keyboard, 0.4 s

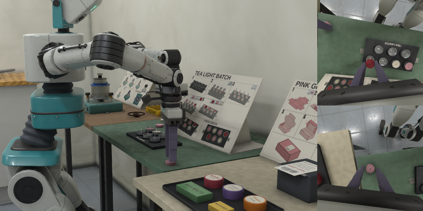R 39 411 1356, 0 100 0, -17 0 99, 46. L 48 362 1606, 0 100 0, -71 0 71, 33. Base. Camera 1242, 0 18 98, 100 1 0

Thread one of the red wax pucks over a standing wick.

L> a1 f25 s1 x3
